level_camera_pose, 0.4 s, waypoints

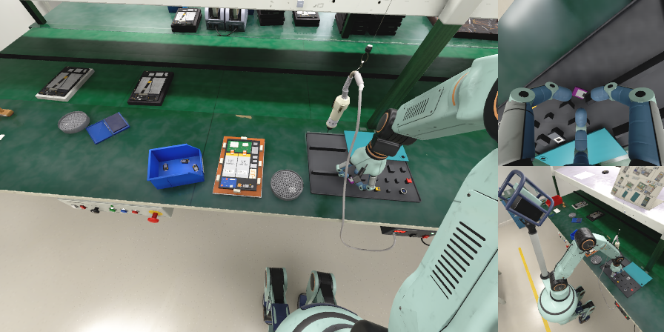R 354 613 336, 0 100 0, -34 0 94, 32, tips 0 -24 132, 21 12 132, -20 12 132. Base. Head 5 58. Camera 636, 0 85 53, 100 0 0
R589653334500600500466500594032t500500500i500500500m500500500 B500500500 E500500

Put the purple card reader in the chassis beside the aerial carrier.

R589657334500600500466500594026t500502499i496498499m503498499 E500499
